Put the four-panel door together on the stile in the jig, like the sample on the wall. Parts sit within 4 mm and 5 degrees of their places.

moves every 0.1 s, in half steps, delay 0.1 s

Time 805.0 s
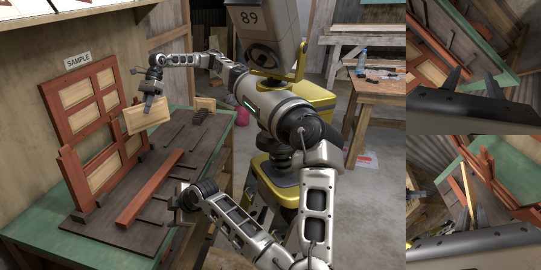C531 R434606484472580447428519567015e510577557 L468649391450577539500545411054e544617318

R444444396508472507500e387472435
R440444398509474509500e391464420
R435444402509474509500e402460411
R430448409510474508500
R421452424511476510500
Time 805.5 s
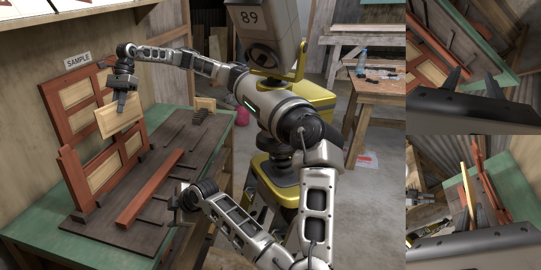C531 R418591456480583447412509547015e479568537 L468649391450577539500545411054e544617318

R418460441509480509500
R426470463506488508500
R437480483502492505500
R456490496502496504500
R477496502
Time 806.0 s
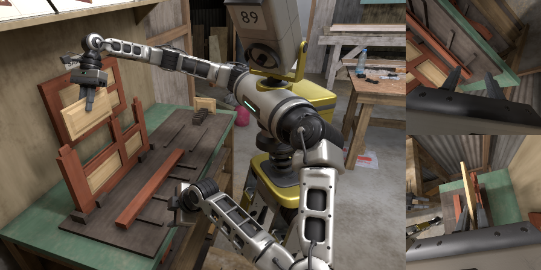C531 R398582444483585450406501534015e463561509 L468649391450577539500545411054e544617318

R491498504
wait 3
R500500500
hold
hold
R498504501
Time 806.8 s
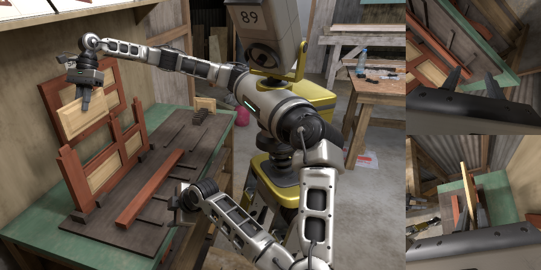C531 R396582445482585451406500534015e463561509 L468649391450577539500545411054e544617318

R499508503
R499518503
R501526502
R500530500
R500530500
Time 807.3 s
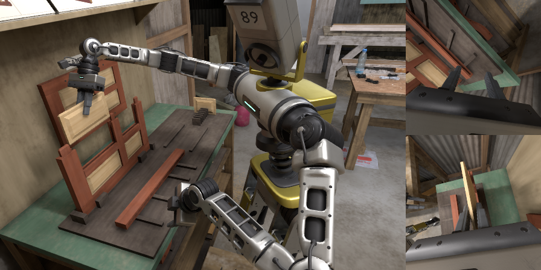C531 R396588445482585451406500534015e463563510 L468649391450577539500545411054e544617318

R501526502
R501522502
R500528500
R500540500
R500550500
